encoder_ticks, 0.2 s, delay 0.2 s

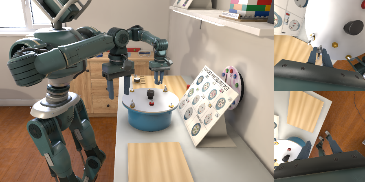R joints 103 46 -85 102 -77 102 88, 444 -202 295, 0 0 -100, -51 -86 0, 58. L joints 99 53 -100 100 -85 87 -3, 466 260 186, -2 1 -100, -77 -64 1, 19. Torso joints 466. Base. Camera 787 -902 635, -33 86 -39, 93 37 1
3224,2575,1079,3212,1167,3209,3052,58,3176,2649,912,3191,1086,3043,2012,19,466,0,0,2048

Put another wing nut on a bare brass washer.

3224,2575,1080,3212,1167,3210,3051,58,3180,2433,927,2997,1117,3050,1993,0,465,0,0,2048
